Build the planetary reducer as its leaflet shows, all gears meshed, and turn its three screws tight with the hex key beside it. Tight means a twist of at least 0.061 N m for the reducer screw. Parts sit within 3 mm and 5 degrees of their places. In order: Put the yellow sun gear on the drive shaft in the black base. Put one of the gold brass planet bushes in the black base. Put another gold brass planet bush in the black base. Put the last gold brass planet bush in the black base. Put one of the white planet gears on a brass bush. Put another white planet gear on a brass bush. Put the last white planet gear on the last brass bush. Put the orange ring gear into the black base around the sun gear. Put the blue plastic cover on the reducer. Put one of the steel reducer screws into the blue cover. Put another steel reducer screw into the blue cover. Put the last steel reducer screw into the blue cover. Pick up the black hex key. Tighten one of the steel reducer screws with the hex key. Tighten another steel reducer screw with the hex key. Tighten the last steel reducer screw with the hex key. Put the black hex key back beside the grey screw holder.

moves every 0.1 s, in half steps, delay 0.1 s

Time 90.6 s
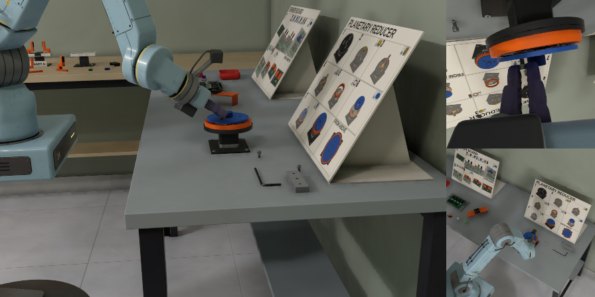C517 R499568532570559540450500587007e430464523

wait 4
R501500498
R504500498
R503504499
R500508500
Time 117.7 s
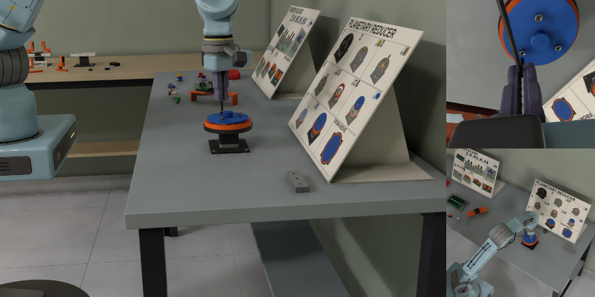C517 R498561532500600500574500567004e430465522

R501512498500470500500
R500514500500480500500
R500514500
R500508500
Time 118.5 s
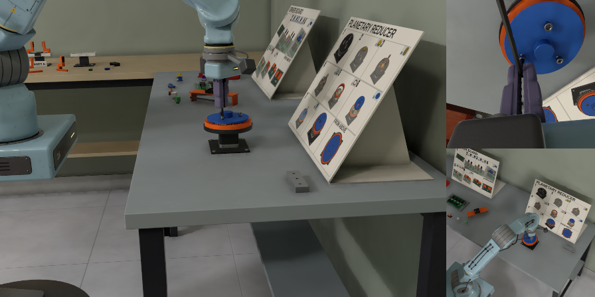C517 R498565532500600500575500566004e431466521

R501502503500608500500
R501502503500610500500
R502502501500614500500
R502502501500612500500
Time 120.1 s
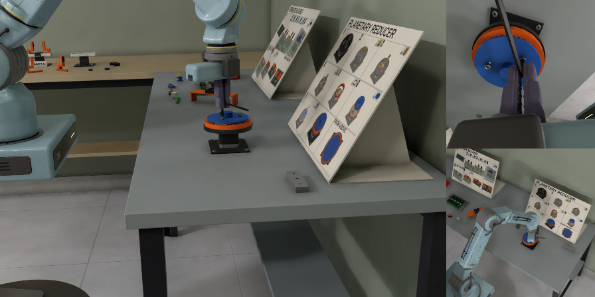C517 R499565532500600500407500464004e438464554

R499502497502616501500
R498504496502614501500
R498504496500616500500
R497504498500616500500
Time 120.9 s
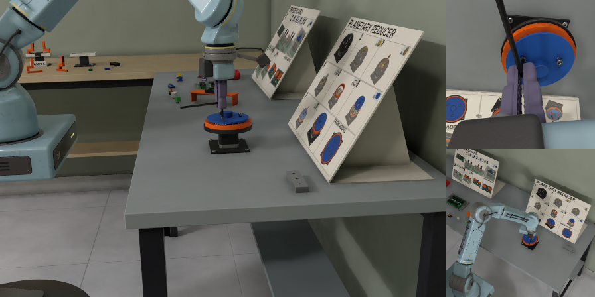C517 R498565531500600501495499600004e443471574

R497504501500604500500
R500504500500588500500
R500504500500566500500
R500504500500546500500
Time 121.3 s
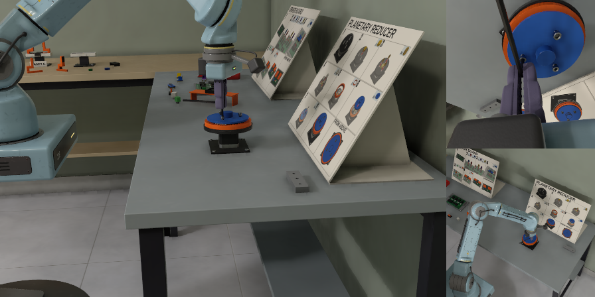C517 R498565532500600501553499585004e446477582

R500502500498524499500
hold
R499502497499500502500
hold
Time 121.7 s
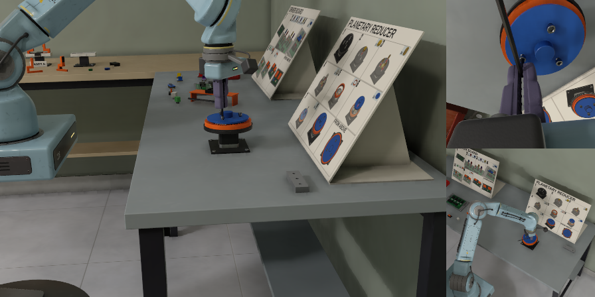C517 R498565532500600500559500581004e446478584

hold
R499496497500482500500
R499490497500460500500
R499490497498430499500
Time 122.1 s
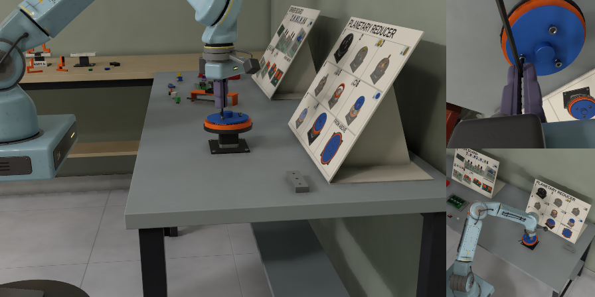C517 R498564532500600500547500588004e445476582

R501494498498402499500
R503498499500392500500
R502498497500390500500
R503498499500390500500
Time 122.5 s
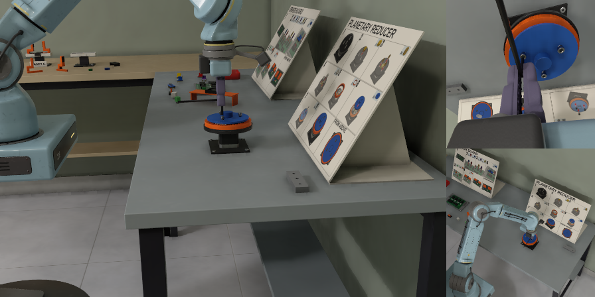C517 R498563531500600500471500596004e442469572

R503496499499390502500
R504496500499392502500
R503498502500392500500
R502498501500392500500
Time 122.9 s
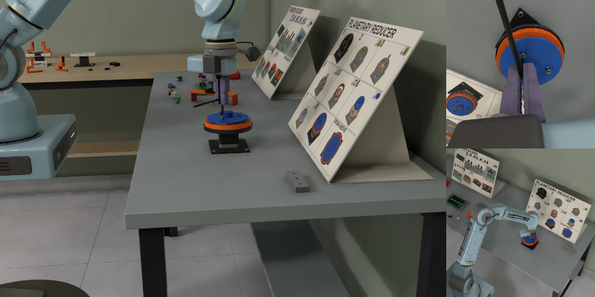C517 R499563531500600500410500543004e439465563

R502498501500390500500
R503498502500390500500
R502498504498390499500
R501496503498392499500
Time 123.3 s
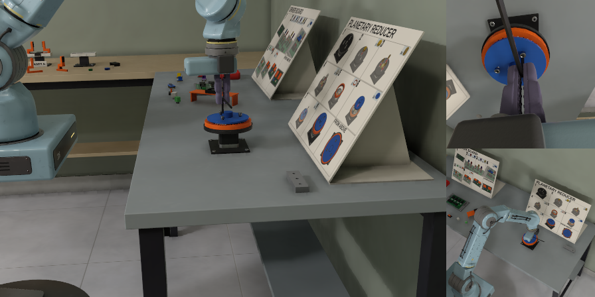C517 R499562532500600500408500461004e437463554

R500498504499390502500
R501498503499392502500
R498498503498392499500
R496498502499392497500
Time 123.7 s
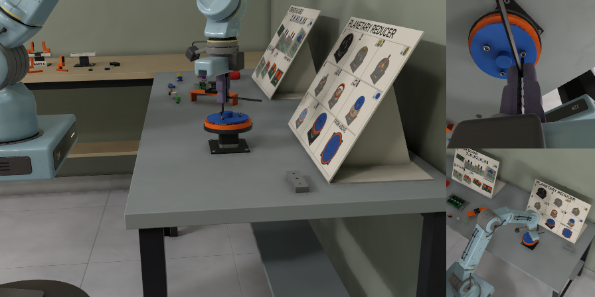C517 R499561532500600500477500403004e435462547

R498498503500390500500
R499498502499392502500
R499498502500392500500
R497498501500390500500
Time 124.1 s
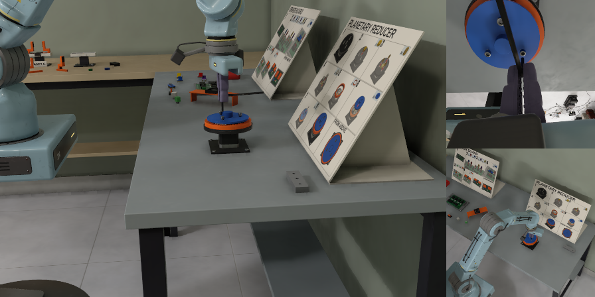C517 R499561533500600500549500413004e433461540

R496498500500392500500
R497498501500390500500
R497500498500390500500
R497500498500390500500
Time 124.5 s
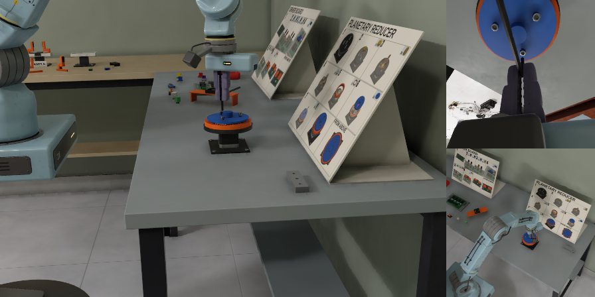C517 R498561533500600500597500478004e431462532

R498500499500392500500
R499500497500392500500
R499500497500394500500
R499500497500404500500
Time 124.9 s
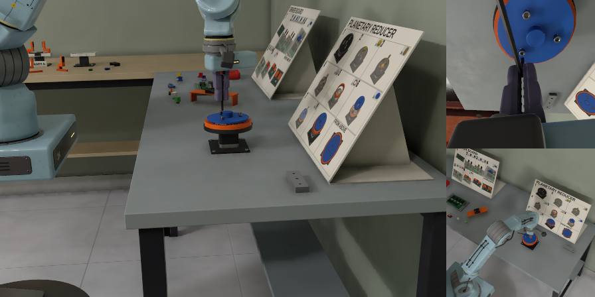C517 R497561532500600500577500564004e430464525

R501500498500418500500
R501500498500442500500
R498500499500462500500
R499500502500480500500
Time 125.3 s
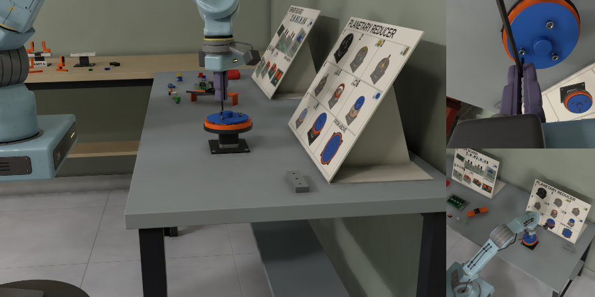C517 R497561532500600500548500588004e429465521

hold
hold
hold
R499510497
R499520497
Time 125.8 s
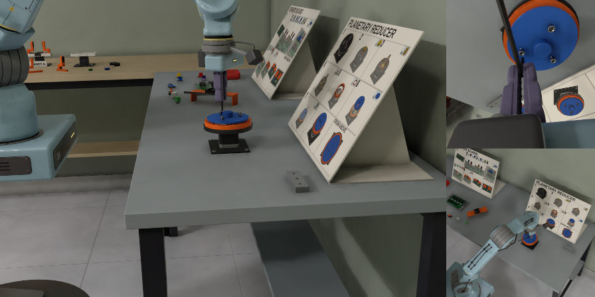C517 R498561532500600500545500589004e430465521

R501522498
R500516500
hold
hold
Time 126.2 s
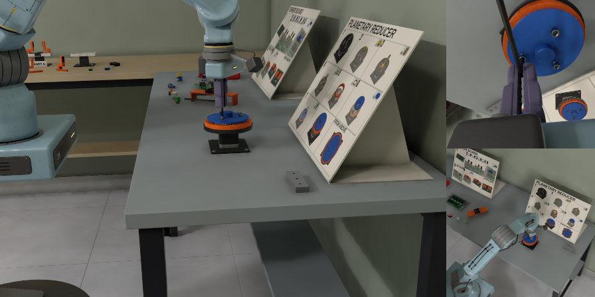C517 R498565532500600500545500589004e431467520

R500502500
hold
R500502500502506501500
R499502502502544501500
R499502502500586500500
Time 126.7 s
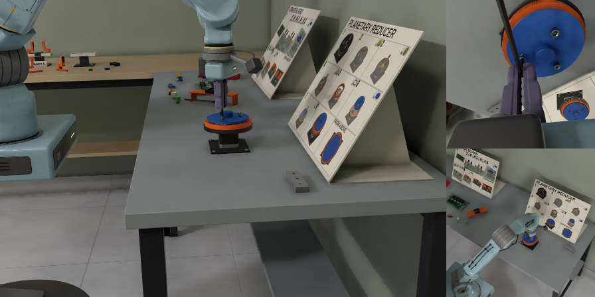C517 R498565532500600501558499582004e431466521

R501502503500606500500
R501502503500612500500
R501502503500614500500
R501502503500614500500
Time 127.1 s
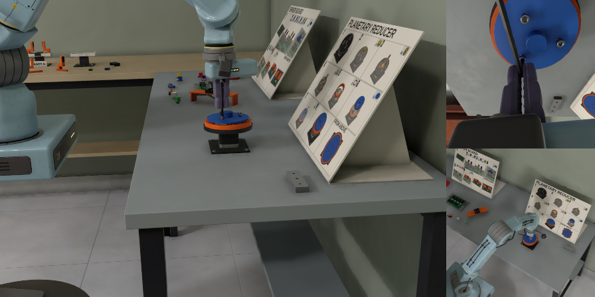C517 R498565532500600500599500513004e432464529

R502502501500614500500
R502502501500612500500
R503502499501612503500
R503502499501614503500
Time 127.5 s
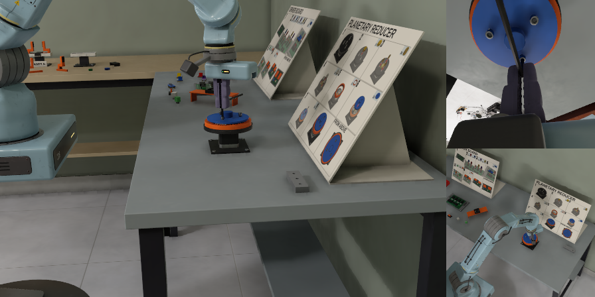C517 R498565533500600501574500433004e434463536

R503502499500612500500
R503502499500612500500
R501502498499612502500
R502502497499612502500
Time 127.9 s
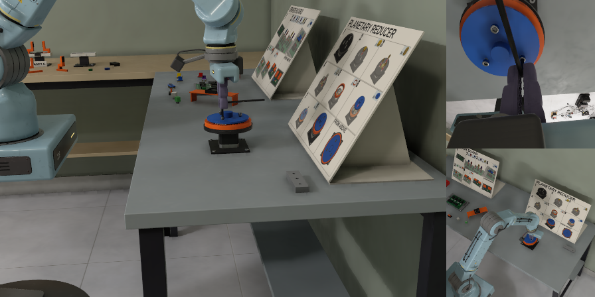C517 R499565532500600500487500401004e435463545

R502502497502614501500
R502502497502612501500
R499502497500610500500
R499502497500612500500
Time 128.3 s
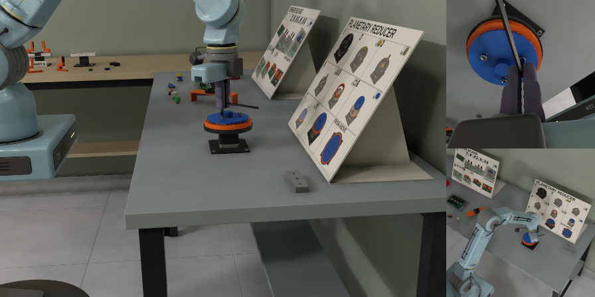C517 R499565532500600500423500436004e437464553

R499502497502614501500
R499502497502612501500
R499502497500610500500e510512534
R498502496500612500500
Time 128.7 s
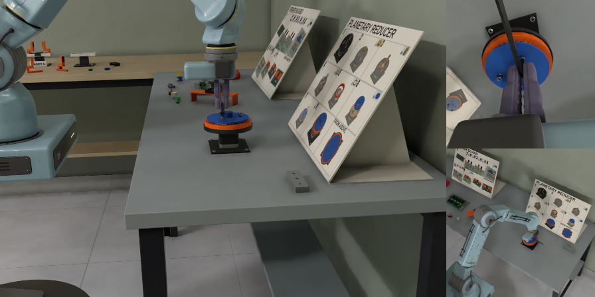C517 R499565531500600500401500517004e440466561

R497502498502610501500
R497502498500612500500
R498504499500612500500
R497504501500614500500
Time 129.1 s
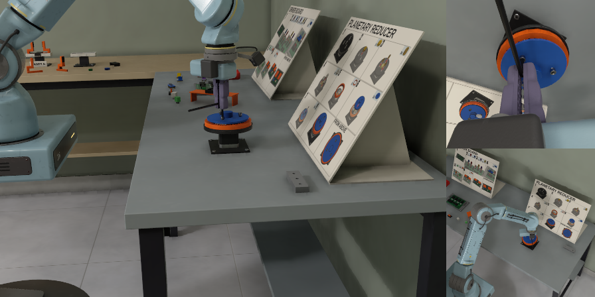C517 R498565531500600500448500585004e442469570

R497504501500612500500
R497504501500612500500
R497502501500600500500
R499502502500582500500
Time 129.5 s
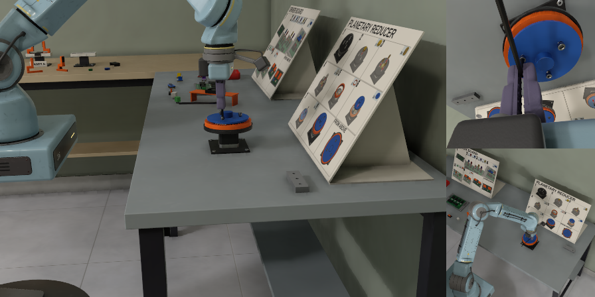C517 R498565532500600500527500596004e445475580

R499502502500562500500
R500502500500542500500
R500502500500522500500
hold
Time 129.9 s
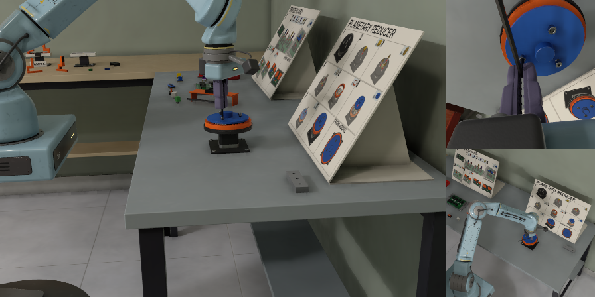C517 R498565532500600500559500581004e447479585

hold
R498496499500482500500
R499490497500460500500
R499490497500430500500
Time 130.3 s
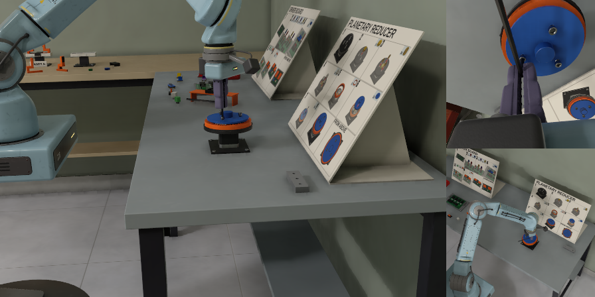C517 R497564532500600500546500589004e446477583

R501494498499404502500
R504496498499394502500
R504496498500392500500
R503498499500390500500
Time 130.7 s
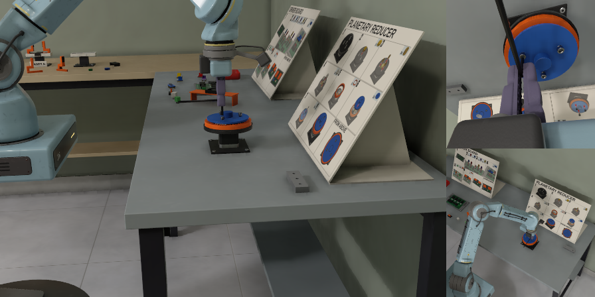C517 R498563531500600500471500596004e442470573

R503498499500392500500
R504496500500390500500
R503496499500390500500
R502498501500390500500
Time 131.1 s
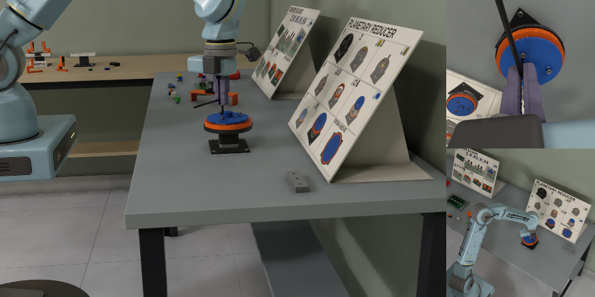C517 R499563531500600500405500532004e439466564

R502498501500392500500
R502498504500392500500
R502498504498392499500
R501498503498390499500
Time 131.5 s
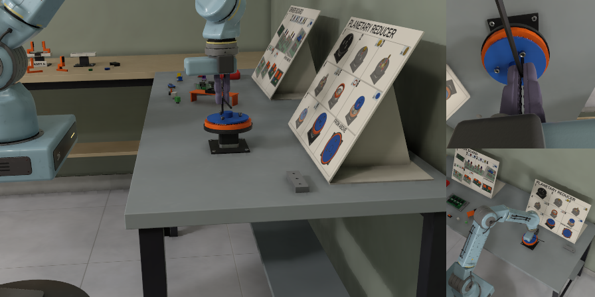C517 R499562532500600500408500461004e437463555

R499498502499392502500
R501498503499392502500
R500498504498390499500
R498498503498390499500
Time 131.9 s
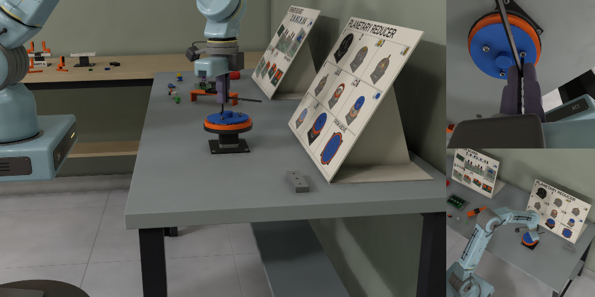C517 R499562532500600500467500406004e435462548

R497498501500392500500
R497498501500392500500
R496498502500392500500
R496498502500390500500
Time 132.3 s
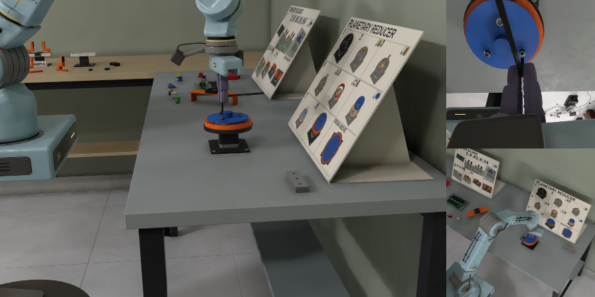C517 R498561533500600500548500412004e433461540

R497498501500390500500
R498498499500390500500
R498498499500390500500
R497500498500392500500
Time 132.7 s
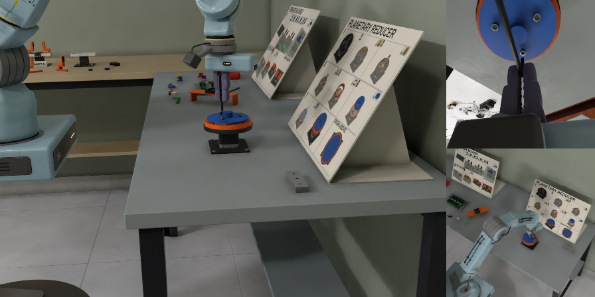C517 R498561533500600500597500477004e431462533

R497500498500390500500
R499500497500392500500
R499500497500394500500
R499500497500404500500
